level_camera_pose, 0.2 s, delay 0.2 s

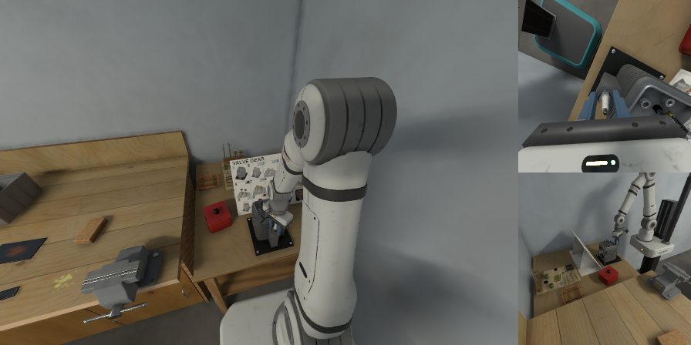R 69 632 400, 0 100 0, -72 0 70, 29. Base. Camera 785, 0 64 77, 100 0 0
R517658350500600500428500570029 B500500500

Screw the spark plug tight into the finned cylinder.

R517658350499600500407500536002
